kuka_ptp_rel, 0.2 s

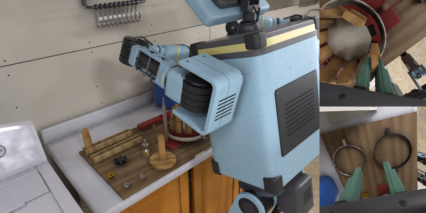R joints 131 72 -112 113 -80 91 -52, 397 -386 258, -1 1 -100, -100 -2 1, 38. L joints 116 4 -107 112 -84 70 51, 304 -46 165, 1 -1 -100, -81 -59 0, 10. Torso joints 495. Base. Camera -461 747 679, 73 -54 -42, -62 -78 -8

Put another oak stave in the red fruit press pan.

L: PTP_REL {A1 -0.21, A2 0.00, A3 -0.12, A4 -0.11, A5 -0.04, A6 -0.08, A7 -0.07}
L: GRIP(0.0)
